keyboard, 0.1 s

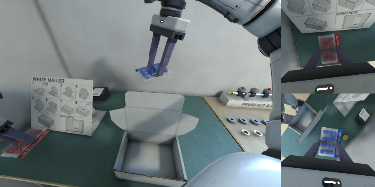R 60 124 381, -16 98 11, -41 -17 90, 67. L -513 391 232, 2 97 24, 100 0 -8, 67. Base. Head -32 33. Camera 475, 0 55 84, 100 0 0

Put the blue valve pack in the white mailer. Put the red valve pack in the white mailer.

R> a11 r10 s18 i1 q3 l1 x8 L> x8
